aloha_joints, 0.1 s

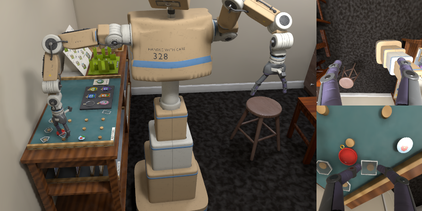R joints -18 91 -45 89 -27 1 42, 129 -610 45, 0 -1 -100, 67 74 0, 35, tips 0 -26 146, 0 25 147. L joints 141 -14 131 110 49 38 -92, 359 387 385, 0 0 -100, 0 -100 0, 126, tips 0 75 146, 0 -74 147. Torso joints 635. Base. Camera 1364 -204 1070, -81 8 -58, 11 99 -1
[2.465, -0.236, 2.281, 1.919, 0.858, 0.666, -1.614, 1.00, 0.000, 0.075, 0.146, 0.000, -0.074, 0.147, -0.313, 1.589, -0.783, 1.560, -0.465, 0.020, 0.735, 0.27, 0.000, -0.026, 0.146, 0.000, 0.025, 0.147, 0.635, 0.000, 0.000, 0.000]

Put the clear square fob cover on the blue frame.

[2.466, -0.236, 2.280, 1.920, 0.858, 0.666, -1.614, 1.00, 0.000, 0.075, 0.146, 0.000, -0.074, 0.147, -0.417, 1.716, -0.965, 1.720, -0.178, -0.020, 0.919, 0.24, 0.000, -0.025, 0.146, 0.000, 0.023, 0.146, 0.635, 0.000, 0.000, 0.000]
